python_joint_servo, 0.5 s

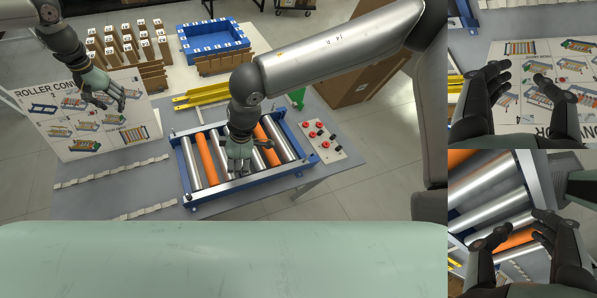R joints 105 16 -112 122 -67 6 15, 379 -42 147, -4 0 -100, -100 3 4, 33, tips 0 -26 145, 23 24 147, 0 25 147, -23 23 146. L joints 121 48 -133 87 -72 21 45, 568 402 214, 0 0 -100, -18 98 0, 38, tips 0 29 145, 23 -27 147, 0 -27 147, -23 -27 146. Torso joints 750. Base. Head 0 60. Camera 122 2 679, 50 0 -87, 0 -100 0
right.servo_j([1.839, 0.288, -1.954, 2.129, -1.169, 0.097, 0.259])
right.gripper.move(0.033)
right.move_thumb(0.000, -0.026, 0.145)
right.move_index(0.023, 0.024, 0.147)
right.move_middle(0.000, 0.025, 0.147)
right.move_ring(-0.023, 0.023, 0.146)
left.servo_j([2.108, 0.843, -2.324, 1.525, -1.249, 0.359, 0.787])
left.gripper.move(0.038)
left.move_thumb(0.000, 0.029, 0.145)
left.move_index(0.023, -0.027, 0.147)
left.move_middle(0.000, -0.027, 0.147)
left.move_ring(-0.023, -0.027, 0.146)
torso.move(0.750)
base.move(0.000, 0.000, 0.000)
head.move(0.002, 1.047)

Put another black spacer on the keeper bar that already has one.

right.servo_j([1.867, 0.542, -2.078, 2.040, -1.144, 0.094, -0.024])
right.gripper.move(0.032)
right.move_thumb(0.000, -0.025, 0.145)
right.move_middle(0.000, 0.024, 0.147)
right.move_ring(-0.023, 0.023, 0.147)
left.move_thumb(0.000, 0.028, 0.145)
